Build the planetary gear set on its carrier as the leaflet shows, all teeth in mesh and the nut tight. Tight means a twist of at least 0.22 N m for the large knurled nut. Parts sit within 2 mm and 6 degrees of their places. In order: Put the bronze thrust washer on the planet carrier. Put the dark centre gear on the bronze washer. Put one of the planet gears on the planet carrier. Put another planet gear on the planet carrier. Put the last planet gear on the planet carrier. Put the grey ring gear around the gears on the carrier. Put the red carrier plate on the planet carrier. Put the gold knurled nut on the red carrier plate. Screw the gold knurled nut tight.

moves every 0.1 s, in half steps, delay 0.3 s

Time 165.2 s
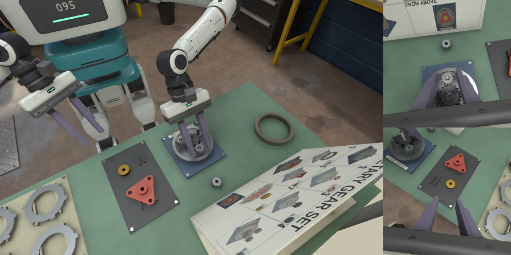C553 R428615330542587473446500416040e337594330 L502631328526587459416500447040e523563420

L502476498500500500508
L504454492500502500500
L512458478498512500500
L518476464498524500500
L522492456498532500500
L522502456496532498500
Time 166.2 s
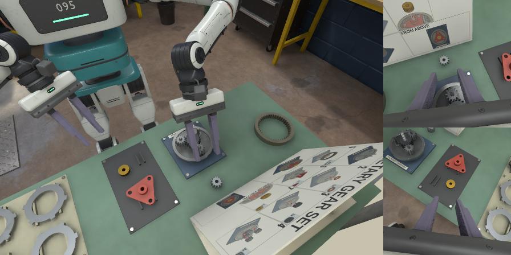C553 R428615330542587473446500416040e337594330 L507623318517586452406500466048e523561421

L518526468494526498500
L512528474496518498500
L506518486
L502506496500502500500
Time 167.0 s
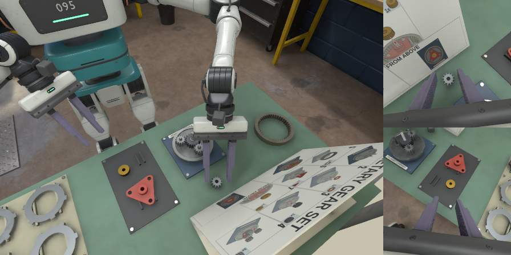C553 R428615330542587473446500416040e337594330 L514631306501584446400500499048e521567417

L500540500
L500530500e498506498
L500516500
L500504500
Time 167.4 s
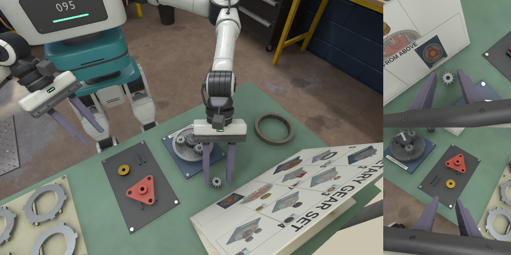C553 R428615330542587473446500416040e337594330 L514635306500584446400500499048e521569416

hold
hold
L500500500500502500460
L500500500500502500460
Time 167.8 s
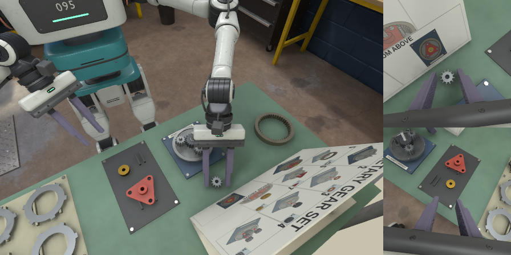C553 R428615330542587473446500416040e337594330 L514639305501584446400500499048e520570416

L500500500500500500460
hold
hold
L500500500500500500466
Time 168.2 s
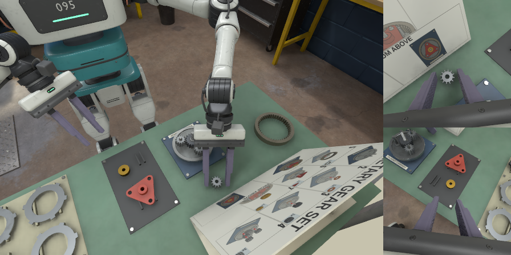C553 R428615330542587473446500416040e337594330 L514639305500584446400500500048e520570416

hold
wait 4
L510484518500504500500
L518466538500510500500
L518456558500518500500
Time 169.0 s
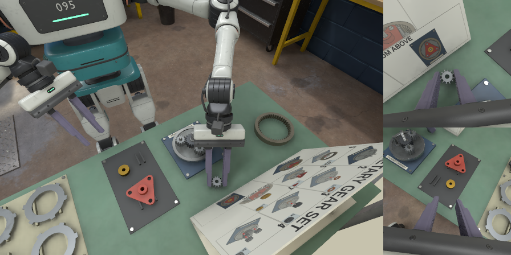C553 R428615330542587473446500416040e337594330 L514639306500584446400500499032e520570416

L514454572500524500500
L502454582500528502500
L488454586500530502500
L470458584500530500500
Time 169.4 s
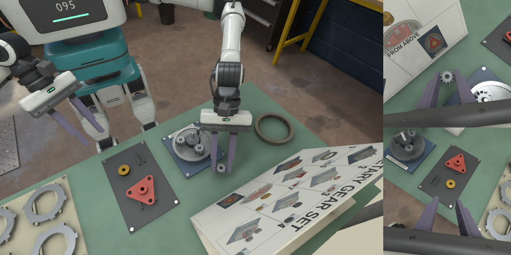C553 R428615330542587473446500416040e337594330 L517632315495584446400501509032e524568424

L454464578502530500500
L442476568502528500500
L438488554502524502500
L448504536502518502500
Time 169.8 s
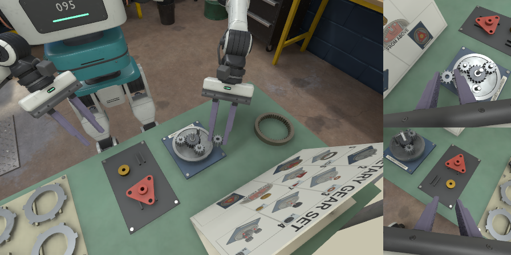C553 R428615330542587473446500416040e337594330 L513623334484584448405501531032e529565443

L464514520500512502500
L482512510
L494504504500502500500
hold
